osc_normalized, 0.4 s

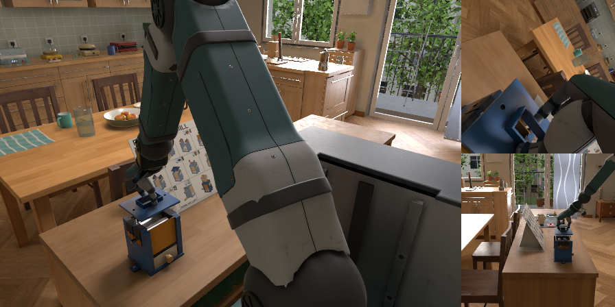R -122 -564 1003, -25 -1 -97, 0 -100 0, 20, tips 15 21 124, 15 66 125, 7 45 63. Base. Camera 276 102 1474, -67 -61 -42, -68 74 1

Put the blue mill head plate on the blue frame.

[-0.001, -0.002, -0.112, 0.000, 0.000, 0.000, 0.91, 0.000, 0.000, 0.000, 0.000, 0.000, 0.000, 0.000, 0.000, 0.000, 0.000, 0.000, 0.000]
